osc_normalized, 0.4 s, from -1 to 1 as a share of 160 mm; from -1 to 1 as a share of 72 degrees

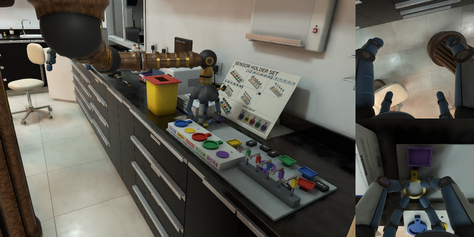R 712 -324 35, 0 0 -100, -98 -20 0, 43, tips 0 -31 178, 33 -1 178, 0 32 178, -33 -1 178. L 508 267 263, 0 0 -100, 0 -100 0, 195, tips 0 110 179, 110 0 179, 0 -110 179, -110 0 179. Base. Camera -336 -696 506, 83 40 -39, 45 -89 4

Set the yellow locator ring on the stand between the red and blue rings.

[-0.050, 0.002, 0.160, 0.000, 0.000, 0.000, 0.71, 0.000, 0.009, -0.005, -0.022, 0.004, -0.009, 0.000, -0.021, -0.010, 0.019, 0.004, -0.008, 0.002, -0.001, -0.001, 0.000, 0.000, 0.000, -1.00, 0.000, 0.000, 0.000, 0.000, 0.000, 0.000, 0.000, 0.000, 0.000, 0.000, 0.000, 0.000, 0.000, 0.000, 0.000]
